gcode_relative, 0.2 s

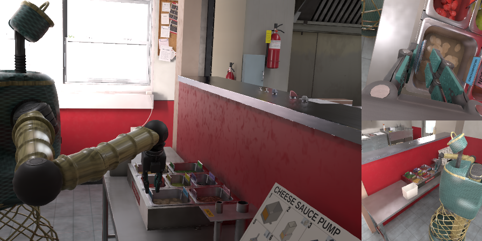R 436 -431 133, 13 34 -93, 97 -26 4, 26. Camera -186 -1732 630, 48 86 -17, 87 -48 4

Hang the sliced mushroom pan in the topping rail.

G91 G1 X-7.6 Y1.7 Z38.9 A0.0 B0.0 C0.0 S58.8
